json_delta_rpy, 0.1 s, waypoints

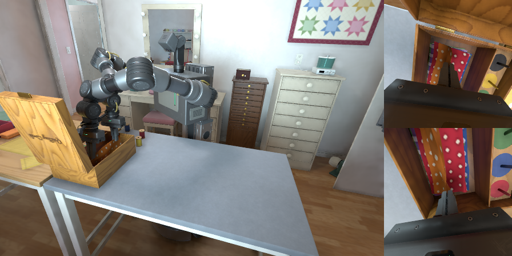R 479 25 107, 3 2 -100, 57 -82 0, 2. L 619 123 106, 14 10 -98, 57 -82 0, 2. Base. Camera 750 945 590, -59 -68 -42, -77 64 3

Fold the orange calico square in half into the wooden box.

{"right": {"position": {"x": 8.8, "y": -12.9, "z": -15.6}, "rotation": {"roll": 0.0, "pitch": 0.4, "yaw": 0.3}, "grip": 0.00}, "left": {"position": {"x": 9.1, "y": -12.9, "z": -15.0}, "rotation": {"roll": 0.0, "pitch": 0.3, "yaw": 0.9}, "grip": 0.00}, "base": {"forward": 1.0, "left": 0.0, "turn_left": 0.0}}
